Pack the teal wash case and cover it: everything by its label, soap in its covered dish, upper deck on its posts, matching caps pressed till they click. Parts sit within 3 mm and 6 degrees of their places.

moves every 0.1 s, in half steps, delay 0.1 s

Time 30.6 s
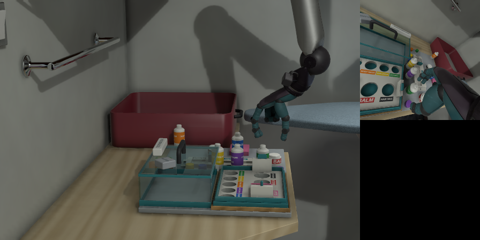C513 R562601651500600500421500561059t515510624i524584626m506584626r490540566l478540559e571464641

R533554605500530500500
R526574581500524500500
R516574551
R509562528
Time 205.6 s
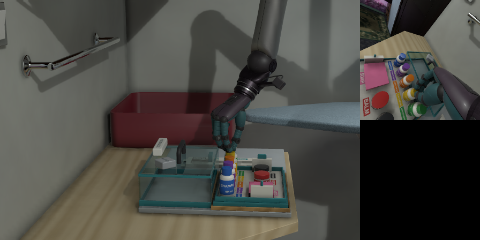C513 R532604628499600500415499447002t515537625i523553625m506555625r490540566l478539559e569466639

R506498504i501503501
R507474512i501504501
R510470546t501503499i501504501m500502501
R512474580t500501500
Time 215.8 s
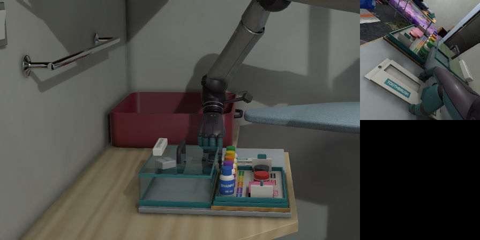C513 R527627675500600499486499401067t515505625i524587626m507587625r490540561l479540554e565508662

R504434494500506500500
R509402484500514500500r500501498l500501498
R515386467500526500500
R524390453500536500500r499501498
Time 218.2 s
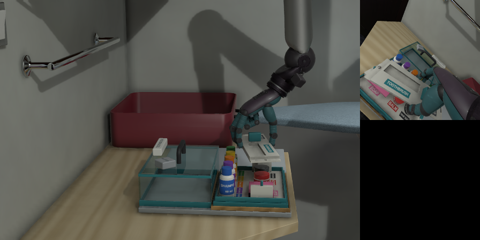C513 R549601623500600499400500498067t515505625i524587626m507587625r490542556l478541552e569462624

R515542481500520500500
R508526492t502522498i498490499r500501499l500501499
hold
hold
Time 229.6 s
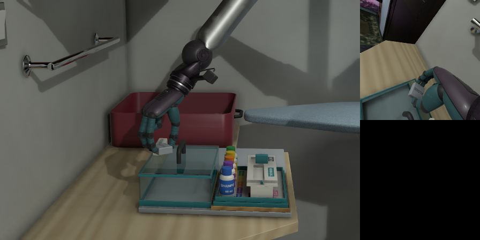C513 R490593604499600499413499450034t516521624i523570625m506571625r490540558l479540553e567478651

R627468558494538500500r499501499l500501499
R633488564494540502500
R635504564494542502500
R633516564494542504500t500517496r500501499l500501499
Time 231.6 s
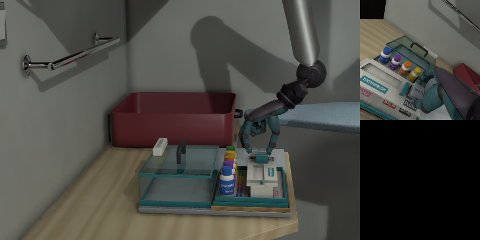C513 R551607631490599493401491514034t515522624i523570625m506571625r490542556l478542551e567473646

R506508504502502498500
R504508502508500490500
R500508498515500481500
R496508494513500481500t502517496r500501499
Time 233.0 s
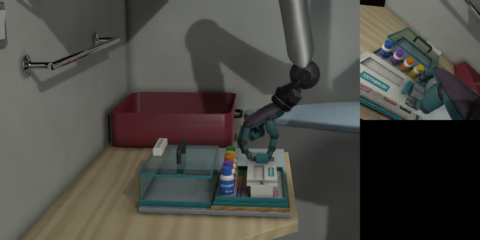C513 R551610631500600500401500515036t515520624i524571625m506571625r490543556l478542551e566472638

R492460502t500491500i500510500m500511500r500498504l501498503
R466442508t500493500i500508500m500508500r500499503l500499503
R438430511t500496500r500498507l500499504
R407432516500498500500r500499504l500499502
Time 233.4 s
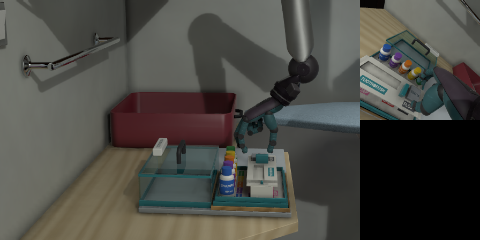C513 R549605632500600500401500515053t515513624i524580625m506581625r490541558l478541553e569466637

R387442517l501497504
R375456520r500500502l501498503
R369466522t500501500r500500502l501499503
R365476522500498502500r500500502
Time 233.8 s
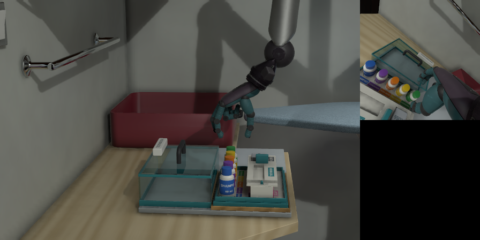C513 R532595634500600500401500514055t515512624i524581625m506582625r490540563l479538557e575457635

R363484522r500500502
R363494522r500500502l500501501
R365502522500498500500
R369512522
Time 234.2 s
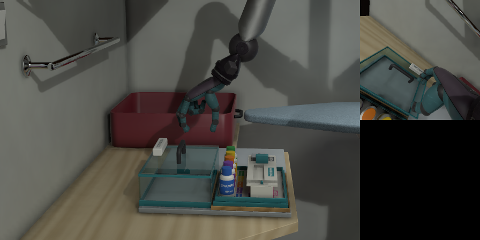C513 R510593638500600500401500513054t515512624i524581625m506582625r490540565l479539559e572460635

R381522519
R411530516
R442532511
R472524505
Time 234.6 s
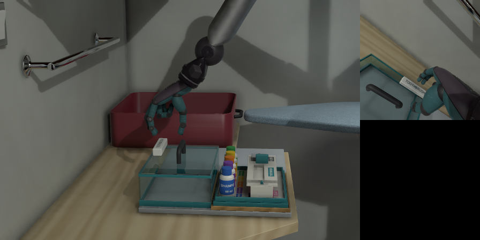C513 R490596641501600499401501512054t515512624i524581625m506582625r490540566l479539559e566470636

hold
hold
hold
hold
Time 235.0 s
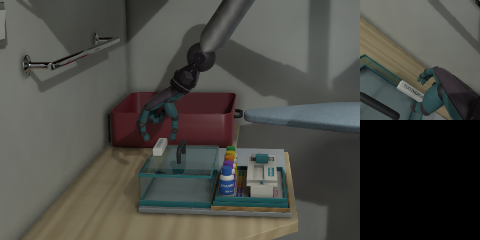C513 R486599641500600500401500513054t515512624i524581625m506582625r490540566l479539559e564474636

R504510502t500505500i500495500m500495500
R506520502
R506526502t500505500i500495500m500495500
R504524502t500504500i500495500m500495500
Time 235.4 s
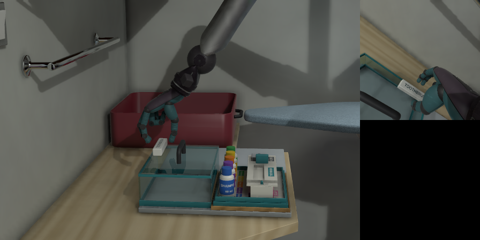C513 R486601641500600500401500513046t515516624i524577625m506577625r490540566l479539559e563475636

R502516502502500502500t500504500i500495500m500495500
Ri500495500m500495500
Rt500504500i500495500m500495500
Rt500504500i500495500m500495500
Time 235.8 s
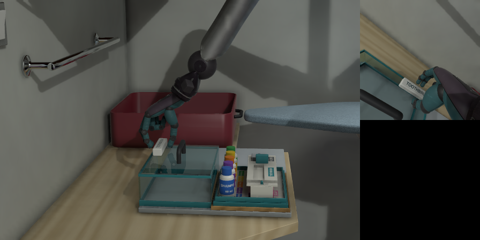C513 R486604642500600500401500513036t515520624i524571625m506572625r490540566l479539559e562478636

Rt500504500i500495500m500495500
Rt500504500i500495500m500495500
Rt500504500i500495500m500495500
Rt500504500i500495500m500495500
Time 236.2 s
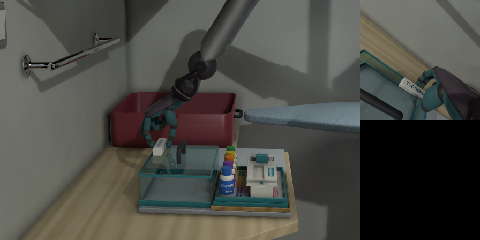C513 R486604642500600501401499513026t515525624i524565625m506566625r490540566l479539559e562478636

Rt500504500i500495500m500494500
Rt499500500i500499500m500497500
Rt500507498i499497499m500497498r500500499
Rt501514496i499495498m499495497r500500497l500500497
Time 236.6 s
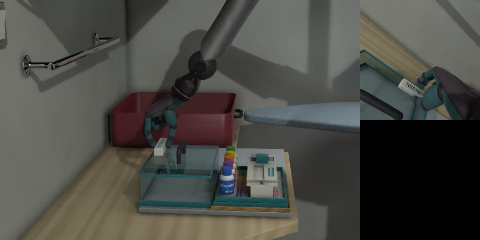C513 R486604642499600501401499513022t515525625i524562626m507562626r490540566l479539559e562478636

Rt502519494i499492497m499493496
Rt502517495r500500497l501500497
Rt501517495i499491497m500492496r500500497l501501498
Rm500492497r500500497l501501498
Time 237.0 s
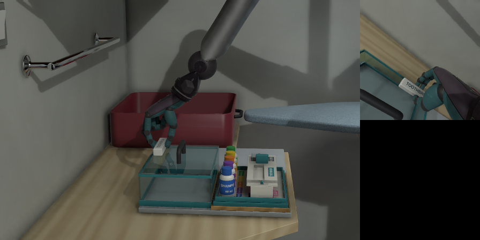C513 R486604642500600501401499513019t515528624i524562625m506562625r490540563l479539556e562478636

R504488500r500500497l500500498
R504470500r500500497l500500498
R516446493
R535424482498500502500r500501497l500501498
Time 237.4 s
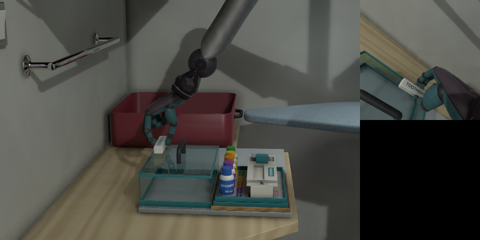C513 R487603641500600501401499513019t515528624i524562625m506562625r490540560l479540554e563477636

R562420465
R588430450498500504500
R607450439498500504500r499501499l500501499
R617470433498500506500
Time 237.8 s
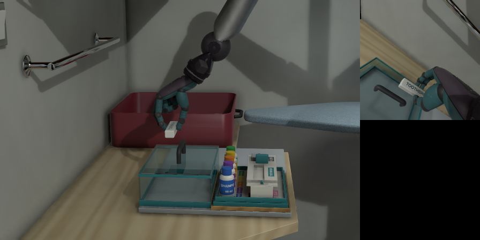C513 R496590636498600500401498513019t515528624i524562625m506562625r490541557l479541552e569464632

R623486430498500506500
R625500428498500506500t502517496r500502499
R625510428
R625520430500500504500
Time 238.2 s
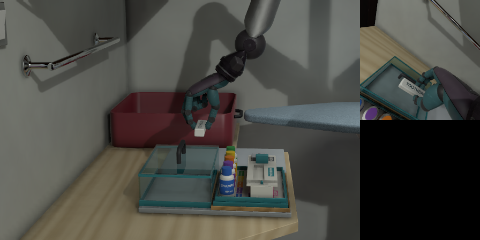C513 R515588624494600499401494513019t515528624i524562625m506562625r490542556l478542551e574455625

R623530430500500506500
R621540432498502506500
R613552437
R604564443498500504500
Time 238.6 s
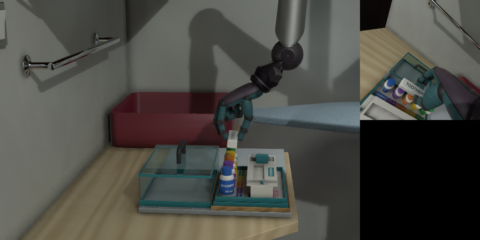C513 R535593612491600499401491513019t515528624i524562625m506562625r490543556l478542551e573456616

R582568454500500504500
R557562469
R531546485
R516526493
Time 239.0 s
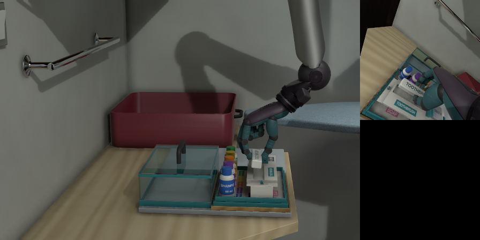C513 R547604605489599499401489513019t515528624i524562625m506562625r490543556l478542551e566468609

hold
hold
hold
hold
R502508502498500502500
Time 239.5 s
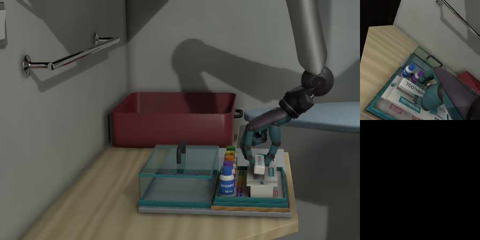C513 R548606605489599499401489513019t515528624i524562625m506562625r490543556l478542551e564472608

R502514502498502502500
R504514504
R504508504500502500500
R502506504502500490500
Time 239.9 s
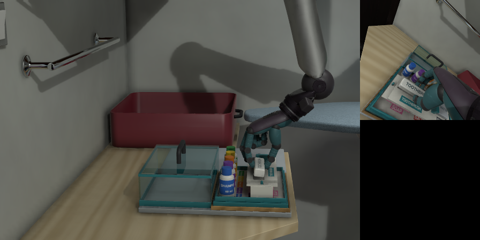C513 R548608605488599498402489514019t515528624i524562625m506562625r490543556l478542551e563475608

R498508502505500480500
R494508500503500480500
R496506498
hold
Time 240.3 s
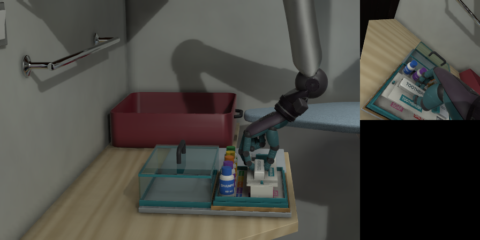C513 R548610605497600500401497514019t515528624i524562625m506562625r490543556l478542551e564473608

hold
R502500500
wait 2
Rt501509498i499495499m500496499
R502498500t500499500i500499500m500499500
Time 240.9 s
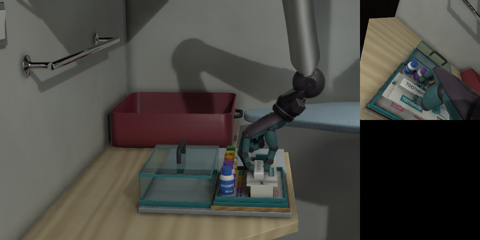C513 R547610605499600500401499514019t515528624i524562625m506562625r490543556l478542551e564472608

R502496502t500498500i500502500m500502500
R502492502t500496500i500504500m500504500
R502482502t500491500i500512500m500512500r500499502l500499501
R496466504i500512500m500511500r500497503l500500503
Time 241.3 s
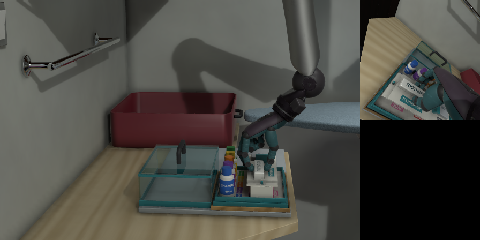C513 R547610605499600500401499514024t515525625i524564625m506564626r490543556l478542551e564472608

R476450511t500495500i500508500r500499505l500499504
R451438520r500499503
R423438532i499500500r500501505l501497504
R402442539r500499505l501498503
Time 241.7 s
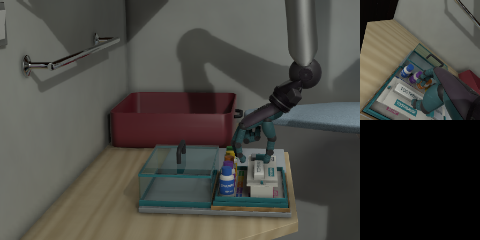C513 R544603606498600500401499514042t515518625i524575625m507575626r490541560l478541555e568464610

R390452543500500498500r500499505l501499503
R386460545
R382468547l500500502
R382474547500498500500
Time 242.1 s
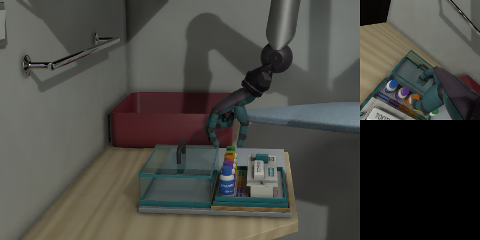C513 R527595612499600499401499514042t515518625i523575625m507575626r490540566l479539558e572457614

R384482547
R394492543
R418502536
R443510523
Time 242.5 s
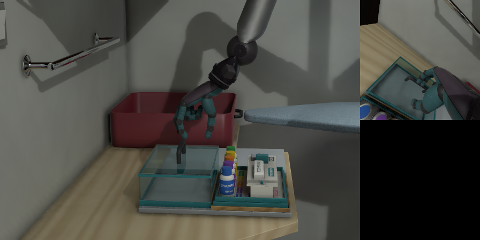C513 R508592620500600499401500513042t515518625i523575625m507575626r490540566l478539560e571459619

R471510513
hold
hold
hold
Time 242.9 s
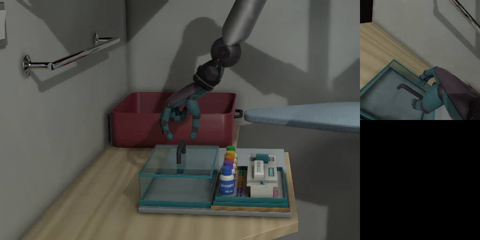C513 R500594623500600500401500513042t515518625i523575625m507575626r490540566l478539560e568463621

hold
R502512500t500506500i500495500m500494500
R504524500502500500500
R504534500i500495500m500494500
R502532500t500505500i500495500m500494500
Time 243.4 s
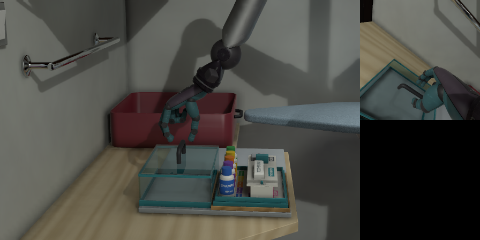C513 R500596623500600500401500513034t515522625i523571625m507571626r490540566l478539560e567465620

R504524502t500504500i500495500m500494500
Rt500505500i500495500m500494500
R504504502t500505500i500495500m500494500
Rt500505500i500495500m500494500
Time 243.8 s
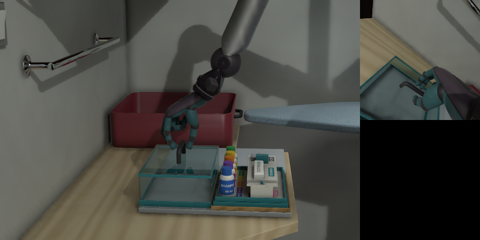C513 R500600623500600500401500513023t515527625i523565626m506564626r490540566l478539560e565468620

Rt500505500i500495500m500494500
Rt500505500i500494500m500494500
Rt500505500i500494500
Rt500505500i500494500m500499499
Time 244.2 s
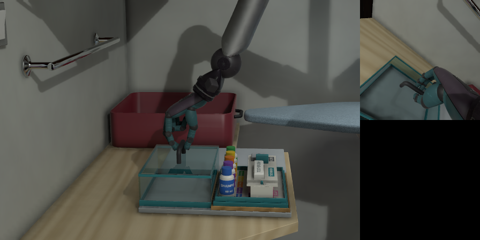C513 R500600623500600500401500513011t515533625i523559626m507558626r490540566l478539560e565468620

Rt500503499i500498499m500496498
Rt500508497i499496498m499494497r500500499l500501499
Rt501513495i499494497m499491496r500500497l501500497
Rt501515495i498492497m499491496
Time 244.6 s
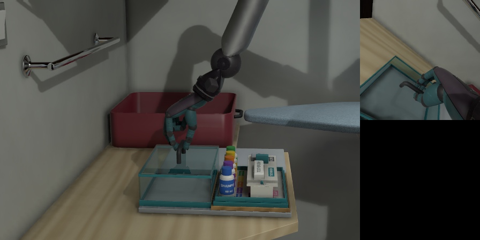C513 R500600623500600500401500513008t515535625i524557626m507557626r490540566l478539560e565468620

Rr500500497l501501497
Rr500500497l501501497
Rr500500497
Rr500500497l500500498
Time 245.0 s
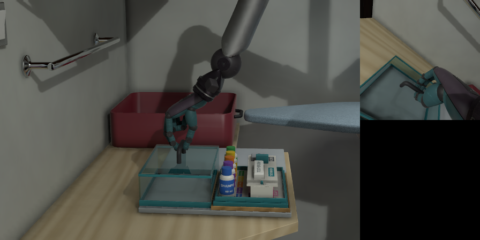C513 R500600623500600500401500513006t515536624i523557625m506557626r490540562l479540556e565468620

hold
Rr500501497l500500498
R502496502
hold
Rr499501498l500501499
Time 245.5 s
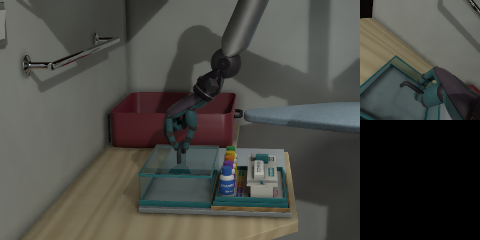C513 R500600623500600500401500513006t515536624i523557625m506557626r490541558l479540553e565468620

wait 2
Rr500501499l500501499
hold
R502494500
R502490500
R502480502
R504468502
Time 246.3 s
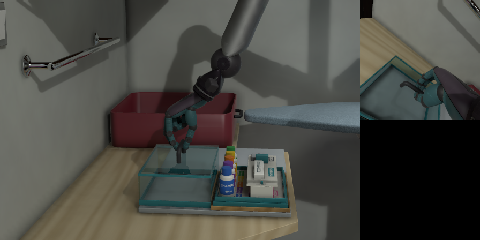C513 R500600623500600500401500513006t515535624i523557625m506556626r490542556l478542551e565468620

R504448502
R504428500
R502408500
R504400500
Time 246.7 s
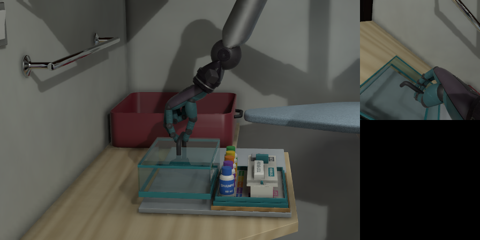C513 R500594623500600500401500513006t515535624i523557625m506556626r490542556l478542551e568463619

R514402499
R526410497498500498500
R548422496
R568432495498500498500
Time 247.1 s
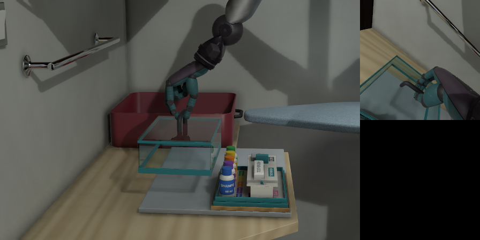C513 R502579622500600500401500513006t515535624i523557625m506556626r490542556l478542551e577452617

R586448490498500498500
R598460488498500498500
R604474487498500496500
R606484487498500496500
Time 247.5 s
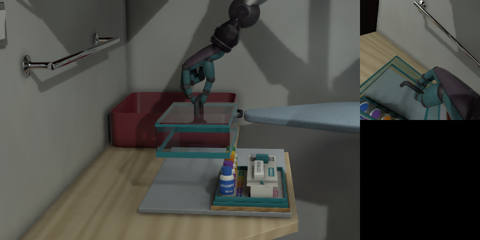C513 R514569621501600499401501514006t515535624i523557625m506556626r490542556l478542551e587442617

R606494487498500496500
R604502487498500496500
R596510490498500496500
R584516492
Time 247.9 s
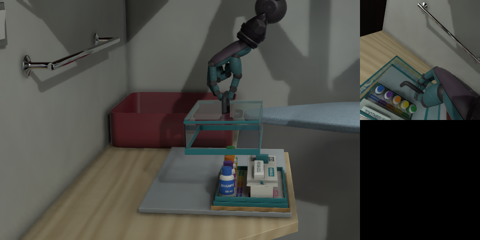C513 R530568619502600498401503514006t515535624i523557625m506556626r490542556l478542551e596436618

R562518495498500498500
R540518496
R522512497
hold
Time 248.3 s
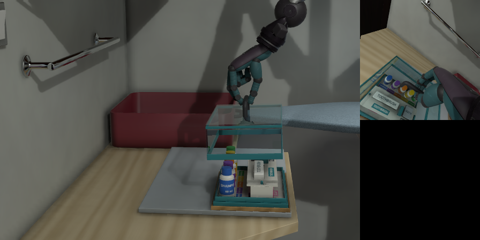C513 R541571617504600497401504514006t515535624i523557625m506556626r490542556l478542551e597436619

hold
hold
hold
hold
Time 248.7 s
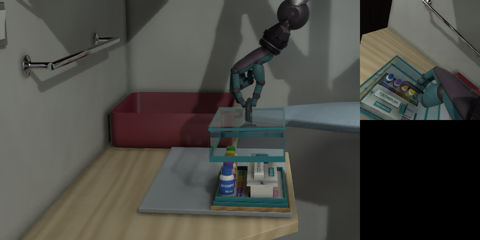C513 R542572617504600497401504514006t515535624i523557625m506556626r490542556l478542551e596436619

hold
hold
R502498502
hold
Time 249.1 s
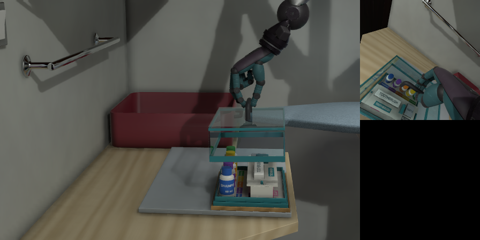C513 R542572617504600497401504514006t515535624i523557625m506556626r490542556l478542551e596436619

hold
R504502500500496498500
R504508500498494498500
R504526500
